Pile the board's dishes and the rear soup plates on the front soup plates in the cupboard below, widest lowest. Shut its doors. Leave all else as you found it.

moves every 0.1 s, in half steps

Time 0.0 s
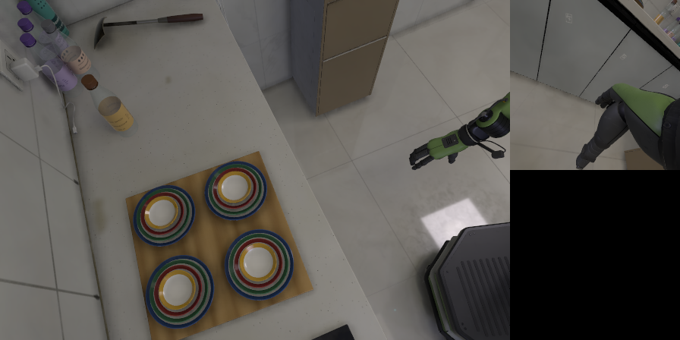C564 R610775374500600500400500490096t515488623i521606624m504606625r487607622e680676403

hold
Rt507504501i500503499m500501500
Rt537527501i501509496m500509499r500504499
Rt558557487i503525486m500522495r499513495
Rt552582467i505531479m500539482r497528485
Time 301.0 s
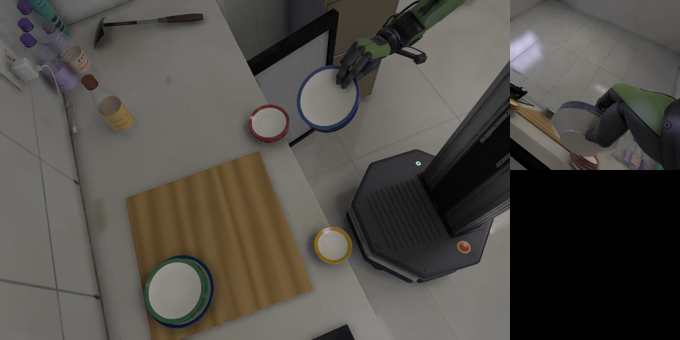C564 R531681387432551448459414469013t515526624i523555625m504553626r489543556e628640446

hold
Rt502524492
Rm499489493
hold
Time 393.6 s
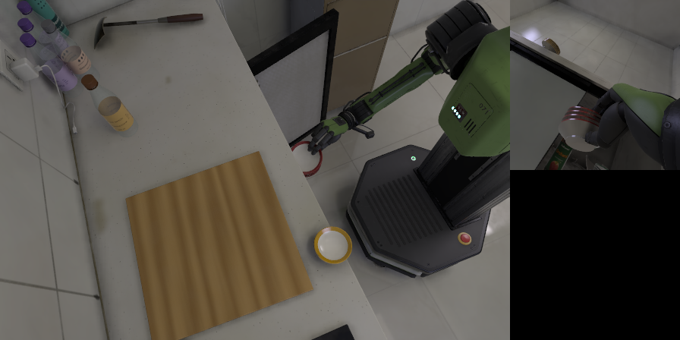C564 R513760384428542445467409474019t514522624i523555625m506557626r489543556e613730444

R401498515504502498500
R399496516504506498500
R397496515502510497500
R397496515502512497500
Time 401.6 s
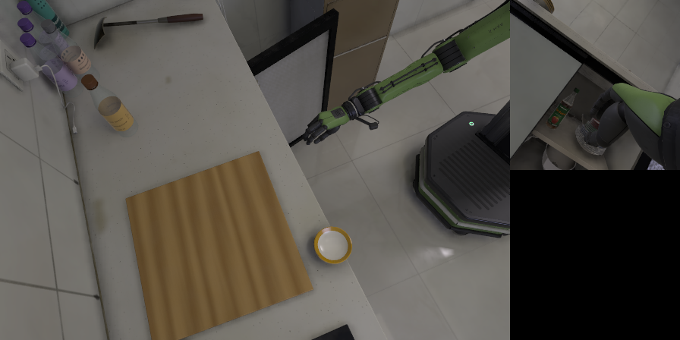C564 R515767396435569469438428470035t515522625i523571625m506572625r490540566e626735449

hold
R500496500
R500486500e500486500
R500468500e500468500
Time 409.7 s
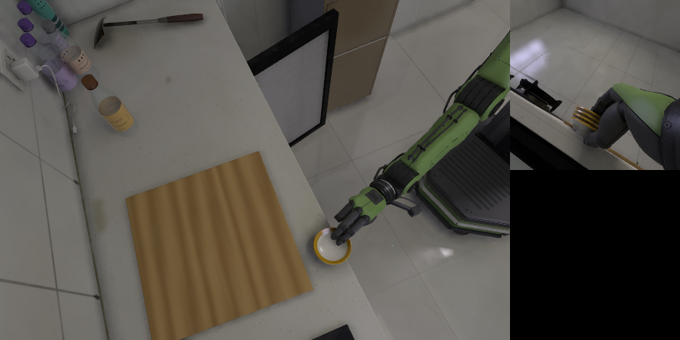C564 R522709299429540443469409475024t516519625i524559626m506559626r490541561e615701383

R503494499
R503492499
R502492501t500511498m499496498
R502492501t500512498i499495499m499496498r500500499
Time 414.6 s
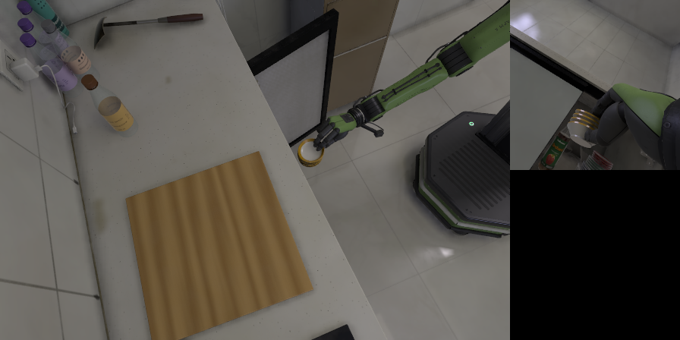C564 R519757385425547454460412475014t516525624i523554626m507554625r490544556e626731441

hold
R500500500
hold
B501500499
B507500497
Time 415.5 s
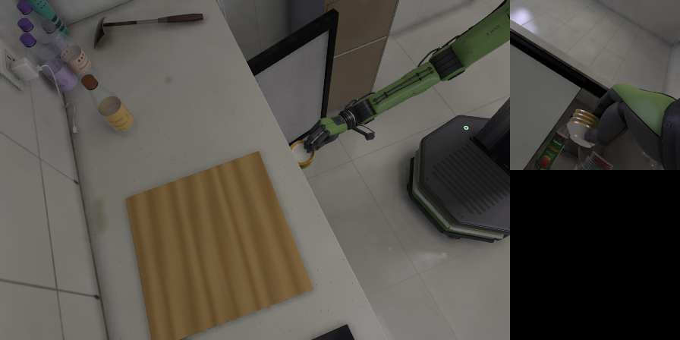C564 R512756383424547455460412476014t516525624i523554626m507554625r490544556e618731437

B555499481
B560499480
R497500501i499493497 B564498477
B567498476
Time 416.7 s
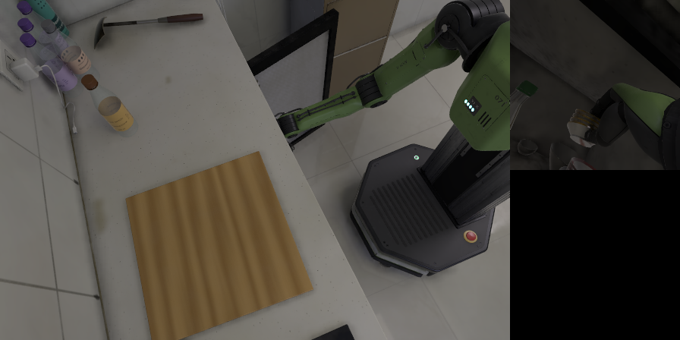C564 R444757383417547470456412484014t516524624i524553625m507554625r490544556e560731417

B512500497
hold
hold
hold
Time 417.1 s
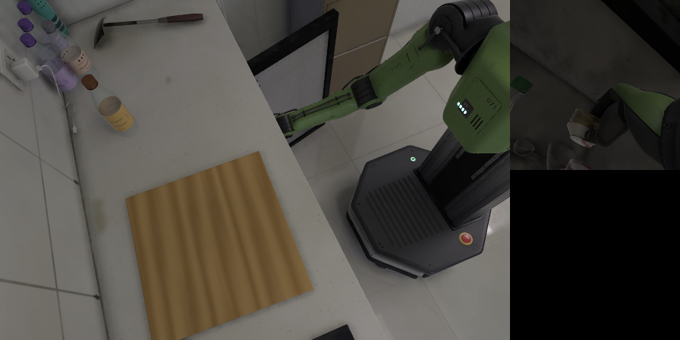C564 R441757383417547470456412484014t516524624i524553625m507554625r490544556e557731416

hold
hold
hold
hold
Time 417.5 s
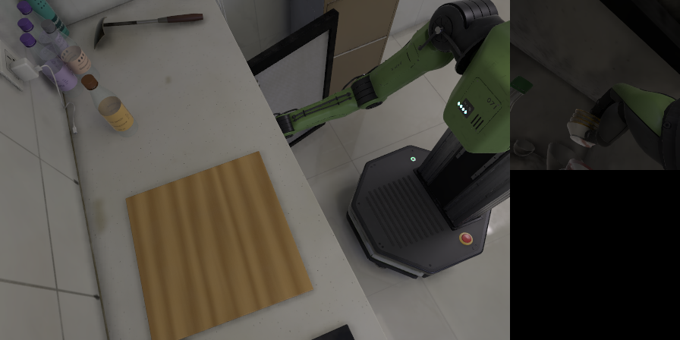C564 R441757383417547470456412484014t516524624i524553625m507554625r490544556e557731416

R494498515501502498500
R485498530501504494500
R473498542501506494500
R467500546501508494500
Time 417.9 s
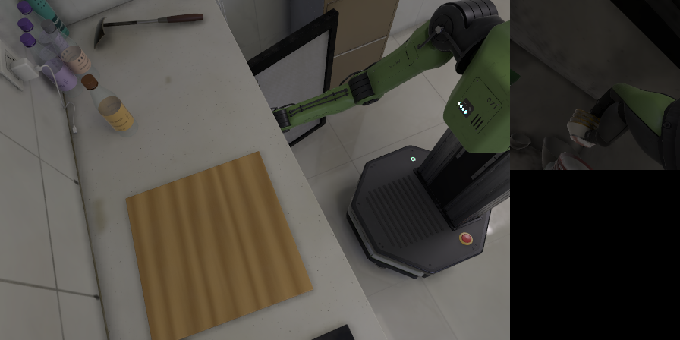C564 R438757389418550473452414484014t516524624i524553625m507554625r490544556e555729418

R468502544503508495500
R474502533502506497500
R485498519
R494498506
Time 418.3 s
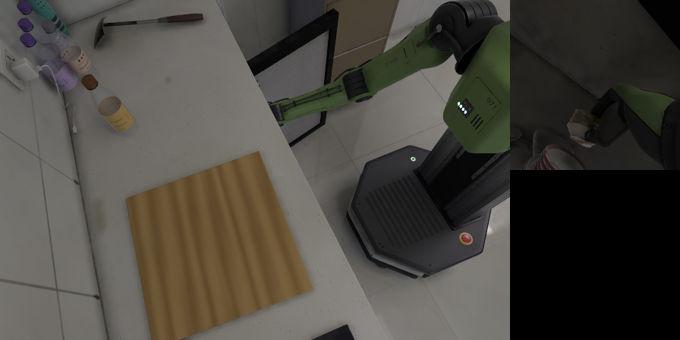C564 R433758396418553477449415485014t516524624i524553625m507554625r490544556e551727420

hold
R498498499500500500500
hold
hold
hold
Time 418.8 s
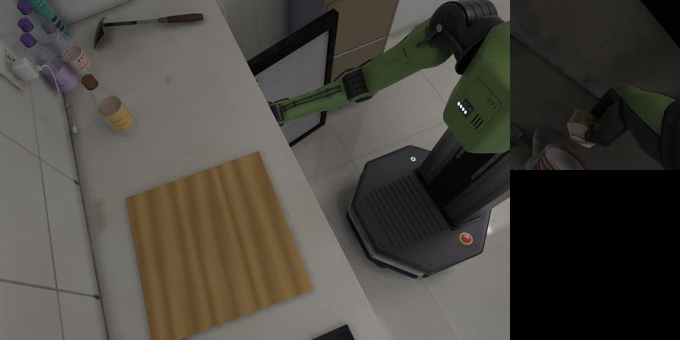C564 R433758396419553477449415486014t516524624i524553625m507554625r490544556e550727419

R492512498501502498500
R482528495501506494500
R477538492501508494500
R479540493501506494500
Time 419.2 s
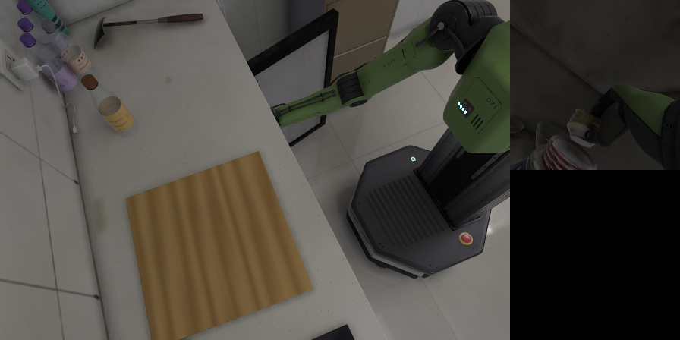C564 R430763395420556480445417487014t516524624i524553625m507554625r490544556e545725415

R490540497502504497500
R503536502
R511530502500502500500i499494498
R511522502t500515497i499495499m499494497
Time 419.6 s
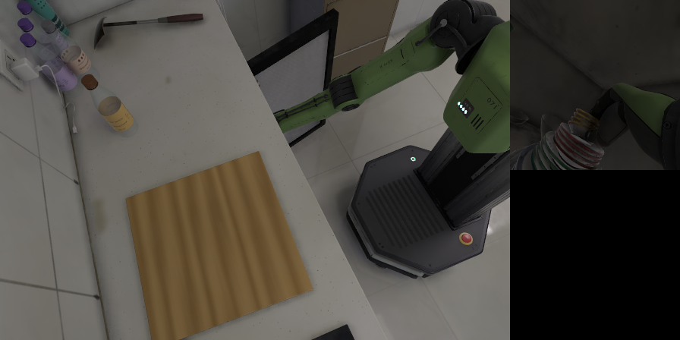C564 R430771395420557482444418488013t515525624i524553625m506554625r490544556e539721409

R509516501t500504499i500499500m500498499
Rt500498500i500501500m500501500
R500502500t501497500i500503500m500502500
Rt501496500i500504500m500503500
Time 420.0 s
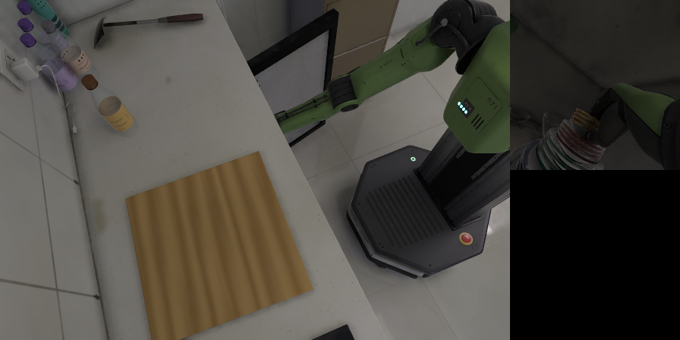C564 R430772395420557483444418488017t515524624i524556626m506556625r490544556e538721408

Rt501495500i500504500m500504500
Rt500495500
Rt500494500
Rt500493500
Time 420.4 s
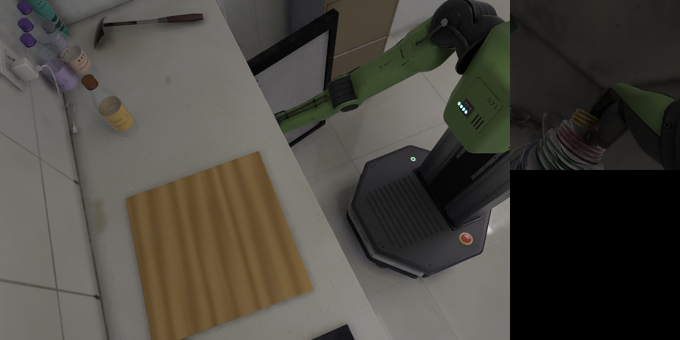C564 R430772395420557483444418488021t516523624i524559626m507559625r490544556e538721408

Rt500493500
Rt500493501
Rt500493501
hold
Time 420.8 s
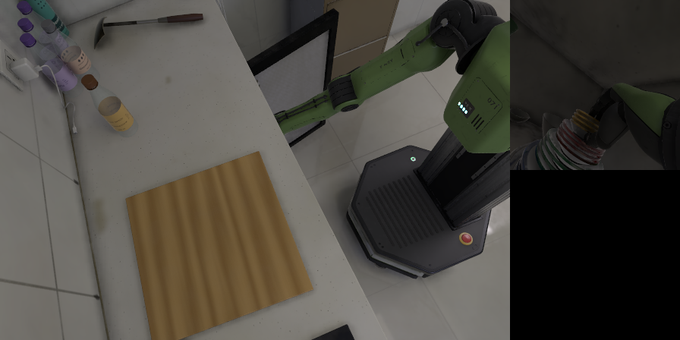C564 R430772395420557483444418488024t516520624i524559626m507559625r490544556e538721408

Rt501493500i500502499m500502499
R505502503t500491500i500510500m500510500r500498504
R513498505500496500500r500499505
R521496507500496500500r500499505
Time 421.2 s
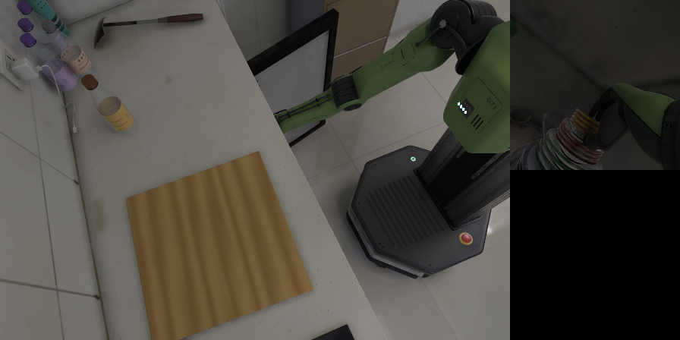C564 R432772396420557482444418487037t516516624i524568626m507568625r490542560e541722410

R523496508500496500500t499495501r500499505
R523498508501496498500r500499504
R526494508501496498500t499504501r500498504
R525480509501496494500t500509500
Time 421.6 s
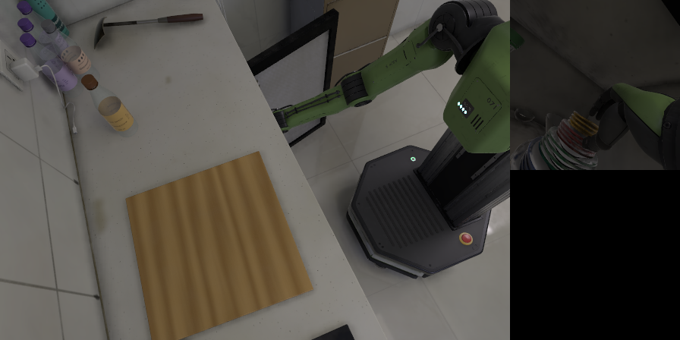C564 R437771397422559480443419485040t515514625i524569626m507569625r490540565e549727416

R521462507502498489500t500511500
R514450504502500489500
R511448502503500490500
R507460500
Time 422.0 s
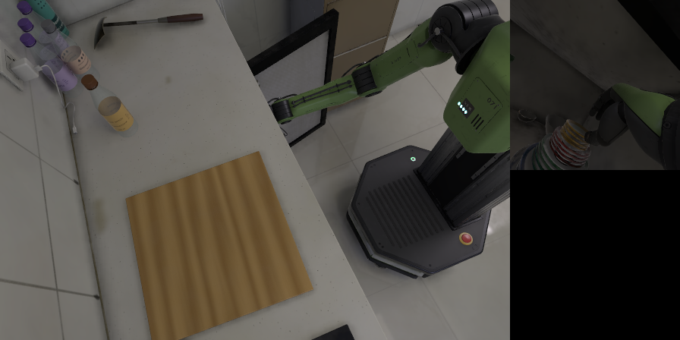C564 R440761398427565481437424483031t515523625i524569626m507569625r490540566e558729425

R503482499501500498500
hold
R500500500500500500500
hold
hold
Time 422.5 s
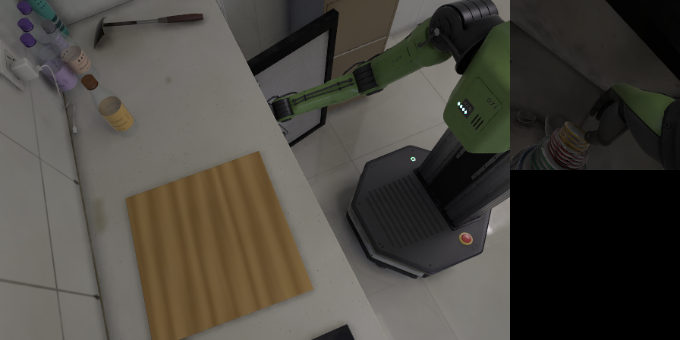C564 R440760398427566481437424483031t515523625i524569626m507569625r490540566e559728427

B495500496
B482500485
B466501472
R505494503 B455501464
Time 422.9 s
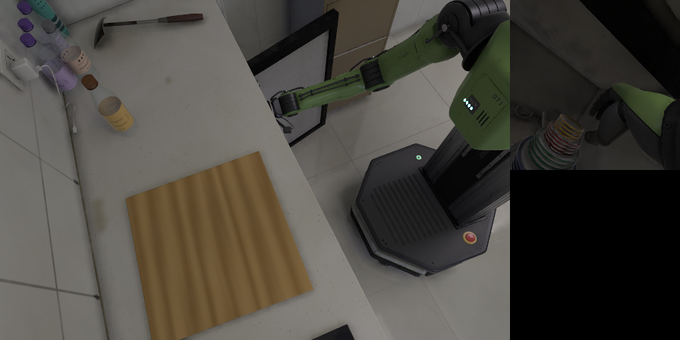C564 R445760405427566483436425485031t515524625i524569626m507569625r490540566e569728432

B454501464
R500500500 B463501470
B479500482
R495504497
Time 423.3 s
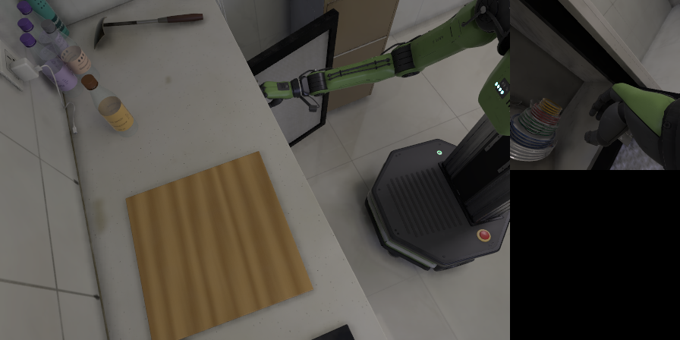C564 R469759429425565490435424492031t515524625i524569626m507569625r490540566e590728441

hold
hold
hold
hold
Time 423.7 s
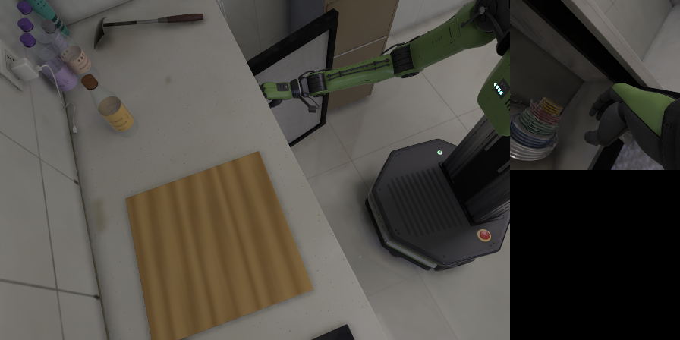C564 R467760428425565490435424491031t515524625i524569626m507569625r490540566e589728441

hold
hold
R509480508501502494500t500507500i499493500m500495500
R520460514502506485500
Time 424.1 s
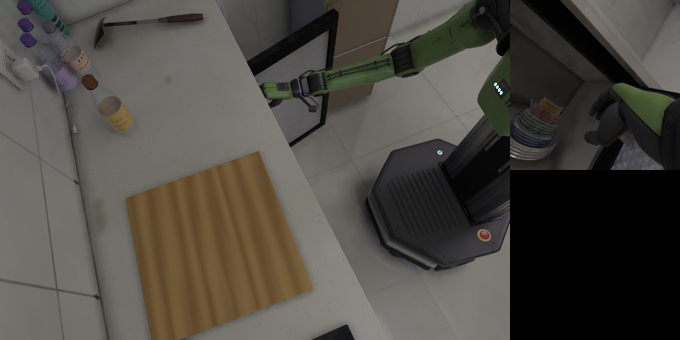C564 R468758429426567491434426491029t515525625i524568626m507569625r490540566e590728442

R528446519503508479500t500507500i500493500m500495500
R532442521501512478500t500507499i500493499m500494499
R531442522500516477500t500506500i500493500m500494500
R529444521500520477500t500506500i500493500m500495500
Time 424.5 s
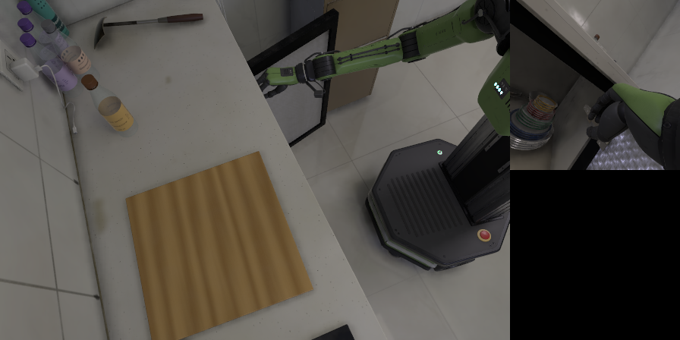C564 R474748433436577496424436496013t515533625i524559626m507562625r490540566e595724453

R527446520501524478500t500505500i500494500m500495500
R526448519499526478500t500506499i500494499m500495500
R526450519498530480500t500506499m500495500
R526452519498532480500t500505500m500495500
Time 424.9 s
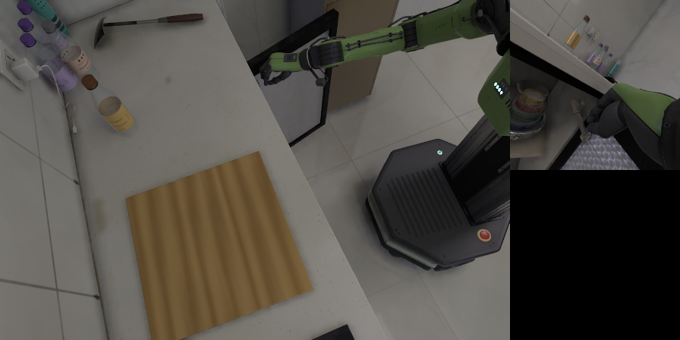C564 R481736438451587507414450514000t515540624i524551625m507555625r490540566e594720459

R525452521497534482500t500502499m500499499
R523452525495536481500t501513495i498493498m499494497r500501498
R521450535493542480500t503525488i496487494m499489493r500500497
R520450549492548482500t503527486i496485493m499487493r500500497
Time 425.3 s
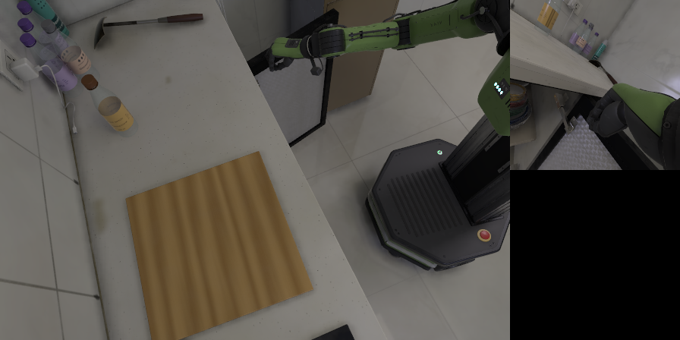C564 R487725444467593515415463539000t515544623i523550625m506551624r490540564e586717458

R516454569491552483500t502517493i497490496m499492497r500500497
R509460588492554486500t501508497i498495498m498497499r500500497
R499474603495550493500t500499500i498500500m497501501r500500497
R492486611499544497500t500499500r500500497
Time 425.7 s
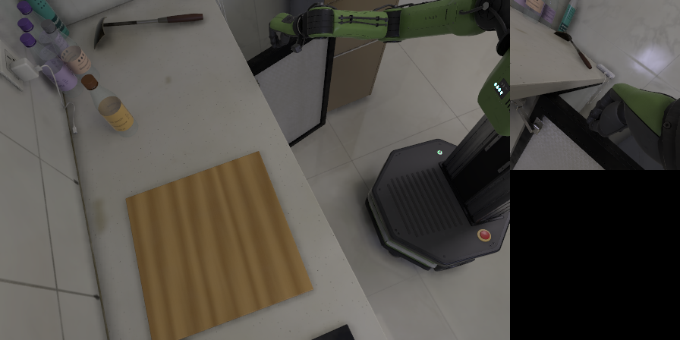C564 R489717461482597519434474570000t515544623i524551625m506551624r490540560e577709461

R489498611500536500500t500500499r500501498
R490512602500530500500r500502499
R492540574r500501501
R494566543502500501500
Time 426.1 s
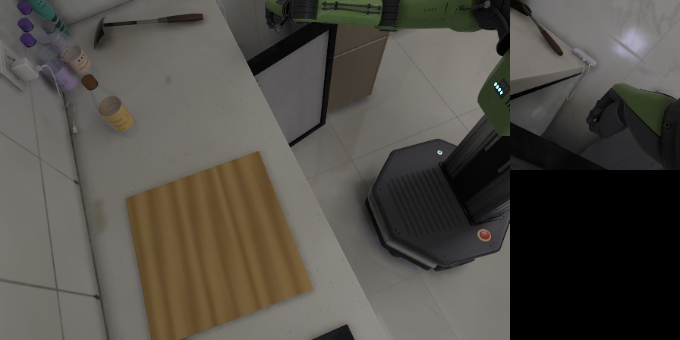C564 R487721482487597522450475583000t515542623i524550625m505552625r490542559e575704465

R496570519502492501500t501502500m501500500
R498556508500492500500r500500501
R499532502500494500500
Rm500499500
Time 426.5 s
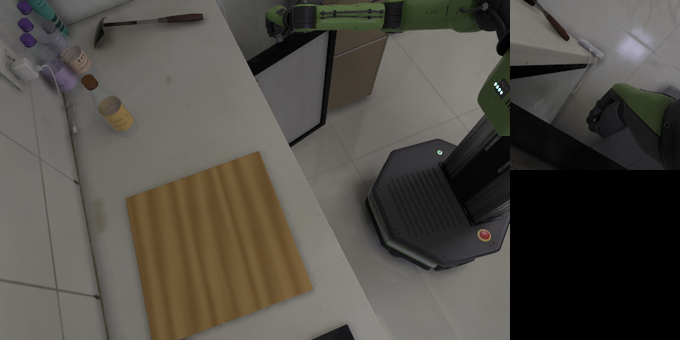C564 R486732485486597521446475581000t515542623i524550625m506552625r490542560e579707465

hold
hold
R515504486498502499500
R532506472497506498500
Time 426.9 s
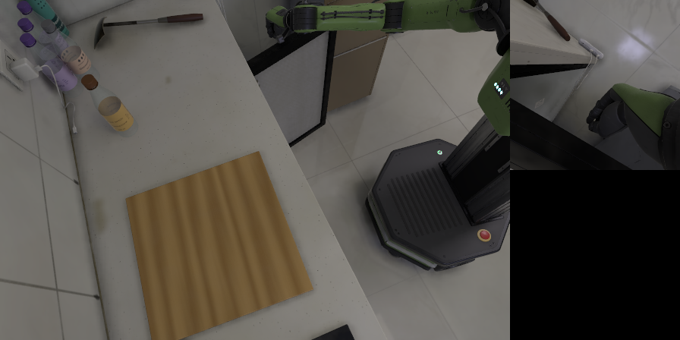C564 R487733483486597521446475580000t515542623i524550625m506551625r490542560e580707465

R543506465497508498500
R550506462495510497500
R561510454494514494500m500499499
R569506452493518496500
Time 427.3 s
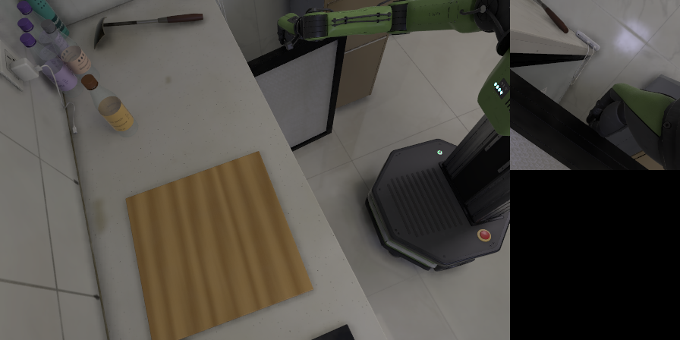C564 R498734475490598519452479585000t515543623i525551626m506552625r490542560e584709466

R569504445493512496500
R565504436495502497500
R559504425498486496500
R555506421499470497500
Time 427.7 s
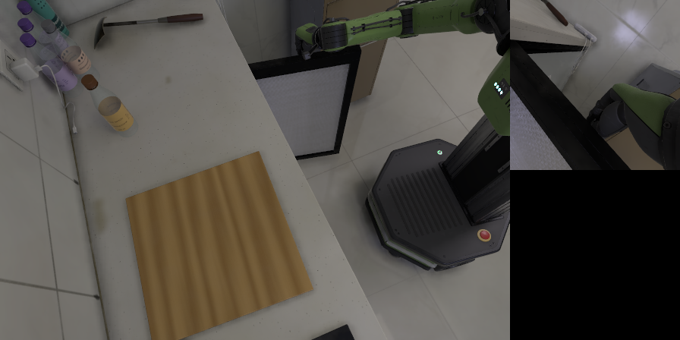C564 R512735462491599515453483587000t515543623i524551626m506552625r490542560e591713466

R548508417500456500500
R538508413500448500500
R526506414502442501500t501502499
R519506414503440502500i499497499
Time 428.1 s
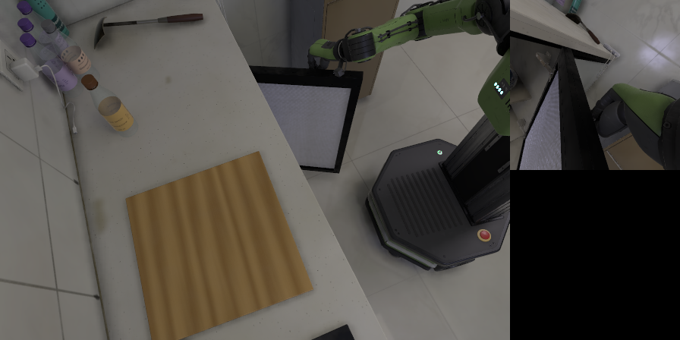C564 R520736444486598512425482563000t515543623i524551625m506552625r490542560e602716466

R516508412502440504500
R512508410501442505500
R505508411502446508500
R500508412501450510500t501508498i498495499m500497499
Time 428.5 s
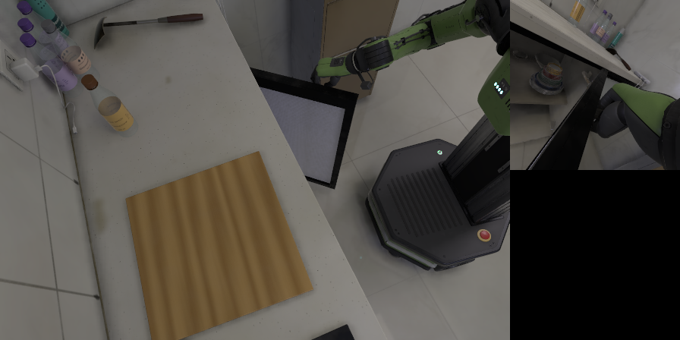C564 R522737428480598507407478530000t515543623i524550625m506552625r490542560e610723460

R494510418500458512500t502520491i496489495m499491495
R491510423500464512500t504531484i495484492m499486492r500500499
R488510429500470512500t505530483i495483491m499486491r500501497
R485510434498476511500t505529484i496484492
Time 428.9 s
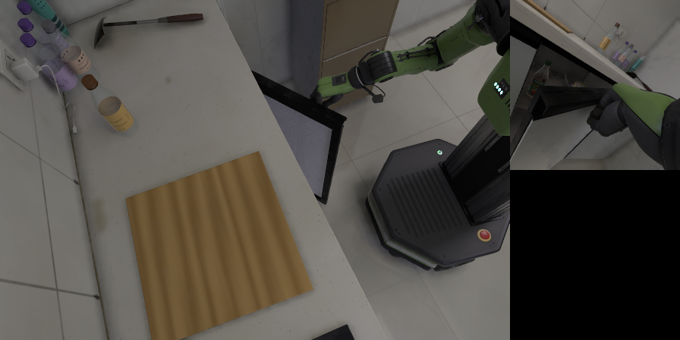C564 R520739409469595500405469499000t514547622i523549625m504550624r490542559e615732445

R481508441498482511500t505527485r500501497
R480506447498484511500t505524487i496486493m500489493r500501498
R478506450499488509500t503515492i498490496m500494497r500501498
R479508453498490508500t501507496i499495498m500498499r500501498
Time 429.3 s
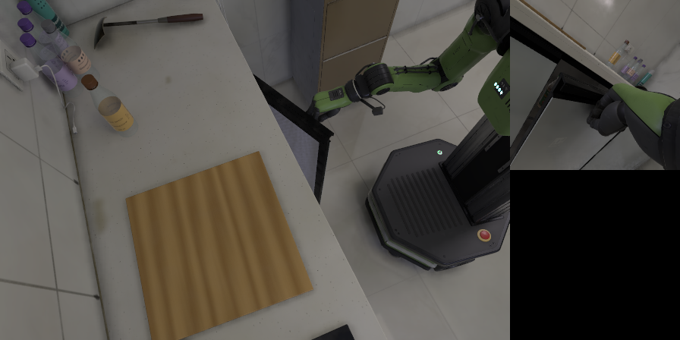C564 R516740398463593496408463489000t515548622i523550625m506550623r490543556e616737430

R478508455498490508500t500498500i500498500m498502501r500501498
R479506460499492509500t499496500i499500500m500503501r500500499
R479506465498494508500t500497500m500502501r500499502
R479504467498494508500i500499500r500498504
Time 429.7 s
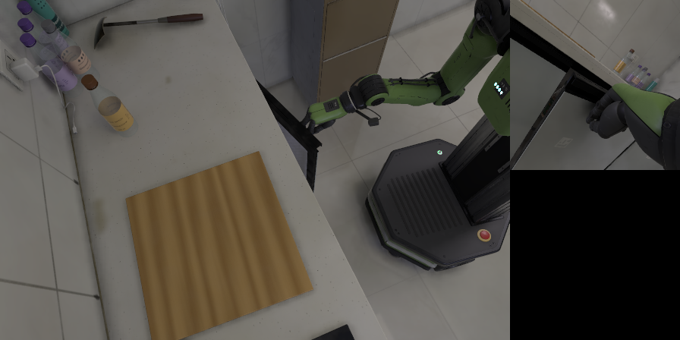C564 R511742388457590492412457483000t515544622i525550626m505552624r490544555e616739420

R480504470498496508500r500498504
R481504473499496506500r500499503
R482504478499496506500r500499502
R484502479499498506500i499499500
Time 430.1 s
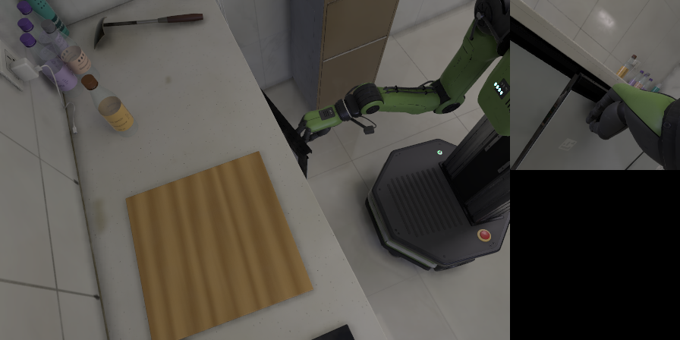C564 R506743382453588489414452481000t515543622i525550626m505552625r490542559e614739413

R483502481499498506500r500500501
R483504481500498504500m500499500
R483504481498498503500
R481502480497498505500m501499500
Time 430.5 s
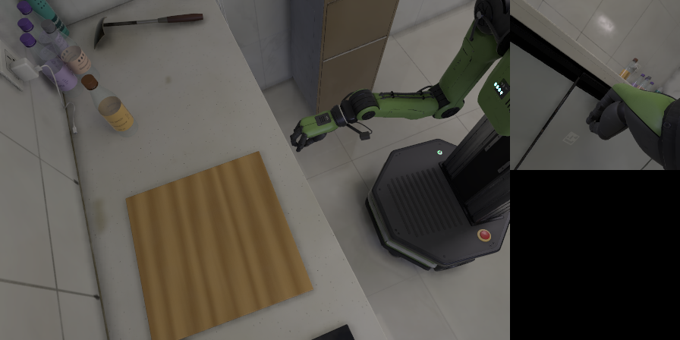C564 R502743378450586488417449480000t514543622i524549625m505552625r490541560e613739409

R482504478499498506500t501501501
R485504482500498504500
R492502491t501502500
R498500496499500502500m500499499
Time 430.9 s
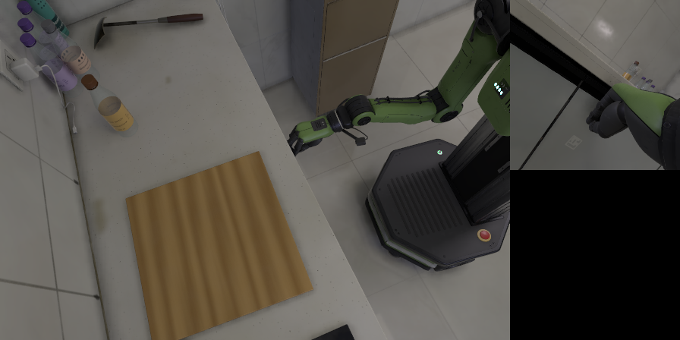C564 R499744375448584487418446479000t514543623i524549625m506552625r490541560e611739406

hold
R501500498i500499500
R503498499i500501500
R515498506t501497500i500503500m500502500r500499502
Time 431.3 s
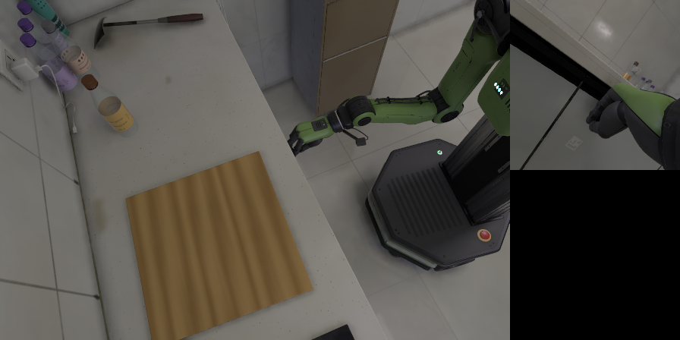C564 R500744375447584486419446479000t515543623i525550626m506552625r490541560e611739405

R528498511t501495501i500504500m500503500r500499504
R539498516t501485501i501515501m500512500r500499505
R546498517501500498500t500478501i501522501m500520500r500500504
R551498520502500497500t500473501i501527500m500525500
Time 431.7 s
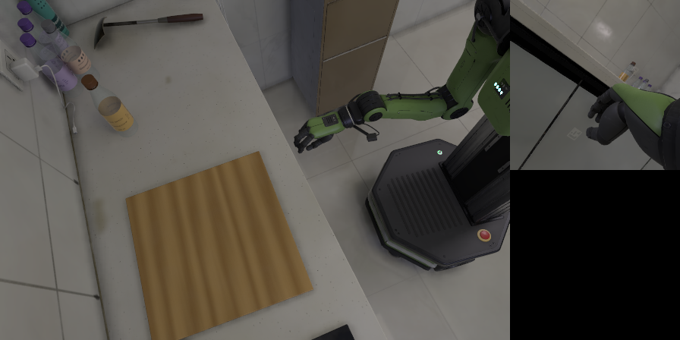C564 R509743378448584487418446479026t515527624i525568627m506567625r490540565e619739408

R554498522500502496500t499472501i499527499m500527501r500500501
R558500524501502494500i498519499m500519500
R559500525501500494500t500489500
R558500524501500494500
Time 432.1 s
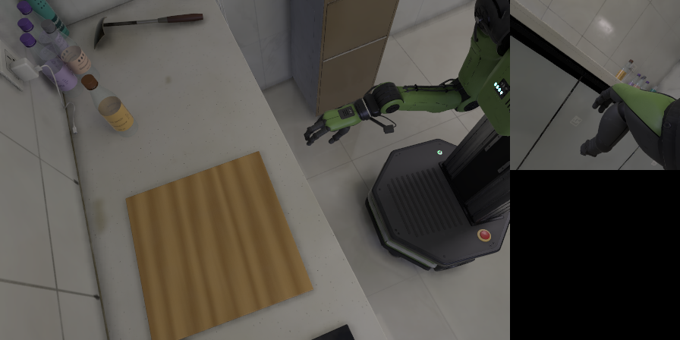C564 R521743383451586488416450480072t515503625i524590626m506590625r490540566e630738414

R558500524501500494500
R553500521501500494500
R543500518
R525500509
